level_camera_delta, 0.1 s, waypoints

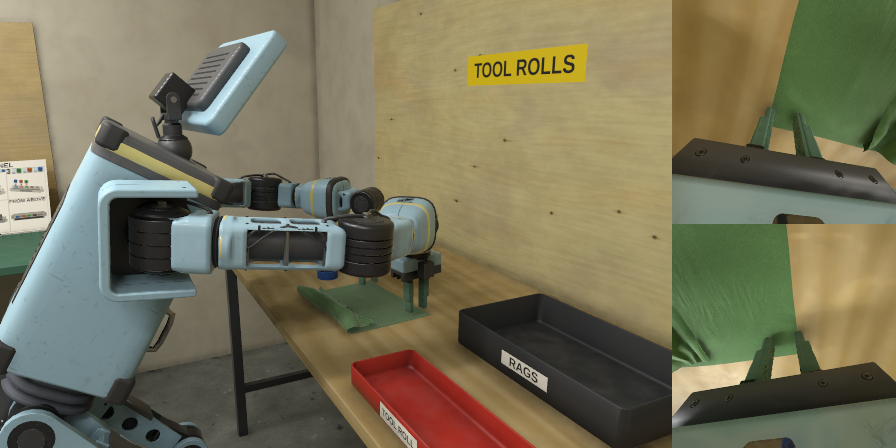R 173 482 1165, 1 100 1, 85 -1 52, 29. L 74 483 1356, 0 100 0, -86 0 -51, 27. Base. Camera 501, -1 24 97, 100 2 0

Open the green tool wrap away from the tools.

R500505500501500501500 L500505500 B500500500
